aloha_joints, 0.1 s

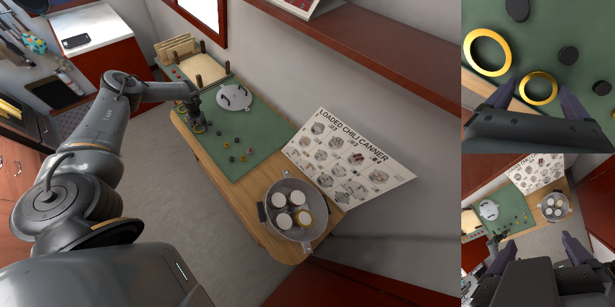R joints 153 2 -137 52 74 111 -53, 450 -13 747, 16 11 -98, -31 -94 -16, 94. L joints 79 62 -119 61 -53 13 -62, 450 594 23, 0 -1 -100, 39 -92 0, 86. Torso joints 767. Base. Head 47 63. Camera 203 46 790, 31 33 -89, 73 -68 0
[1.375, 1.077, -2.076, 1.070, -0.918, 0.226, -1.077, 0.92, 2.663, 0.027, -2.398, 0.910, 1.295, 1.932, -0.926, 1.00, 0.767, 0.000, 0.000, 0.000, 0.818, 1.098]

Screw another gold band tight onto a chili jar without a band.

[1.375, 1.076, -2.076, 1.069, -0.918, 0.226, -1.077, 0.49, 2.663, 0.028, -2.398, 0.910, 1.295, 1.932, -0.926, 1.00, 0.767, 0.000, 0.000, 0.000, 0.818, 1.098]
